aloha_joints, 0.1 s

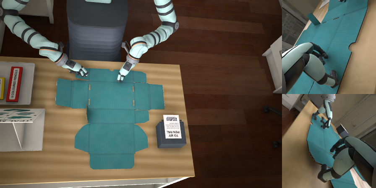R joints 24 42 -33 115 76 -55 -9, 424 -87 20, 14 26 -95, 40 87 30, 26, tips 14 13 90, 13 66 91, 5 37 62. L joints 19 34 -30 123 50 -87 43, 417 126 0, 0 0 -100, -86 52 0, 24, tips 13 -14 90, 14 -63 90, 5 -37 62. Torso joints 207. Base. Camera 1066 -64 1221, -40 21 -89, 7 98 19
[0.337, 0.585, -0.528, 2.138, 0.870, -1.523, 0.755, 0.29, 0.013, -0.014, 0.090, 0.014, -0.063, 0.090, 0.005, -0.037, 0.062, 0.413, 0.736, -0.571, 2.006, 1.328, -0.963, -0.153, 0.32, 0.014, 0.013, 0.090, 0.013, 0.066, 0.091, 0.005, 0.037, 0.062, 0.207, 0.000, 0.000, 0.000]

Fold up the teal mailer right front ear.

[0.330, 0.575, -0.540, 2.118, 0.843, -1.497, 0.741, 0.36, 0.020, -0.012, 0.091, 0.013, -0.071, 0.093, 0.005, -0.037, 0.062, 0.382, 0.737, -0.539, 2.026, 1.367, -0.883, -0.230, 0.28, 0.016, 0.016, 0.090, 0.013, 0.066, 0.092, 0.005, 0.037, 0.063, 0.206, 0.000, 0.000, 0.000]
